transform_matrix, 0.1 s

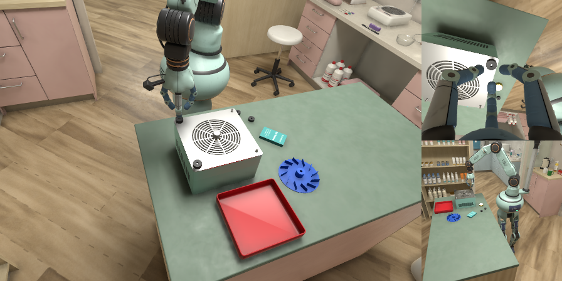R -260 -435 1045, 1 0 -100, 30 95 0, 33, tips 0 -24 146, 21 12 146, -21 12 147. Base. Camera -414 -1019 1560, 29 61 -74, 93 -35 7
matrix: -0.955 0.297 0.005 -0.260 0.297 0.955 0.003 -0.435 -0.004 0.004 -1.000 1.045; gripper: 0.033; thumb: 0.000 -0.024 0.146; index: 0.021 0.012 0.146; middle: -0.021 0.012 0.147
base: 0.000 0.000 0.000

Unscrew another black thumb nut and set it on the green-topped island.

matrix: -0.934 0.357 -0.002 -0.262 0.357 0.934 -0.001 -0.436 0.001 -0.002 -1.000 1.034; thumb: 0.000 -0.025 0.147; index: 0.022 0.012 0.146; middle: -0.021 0.012 0.146
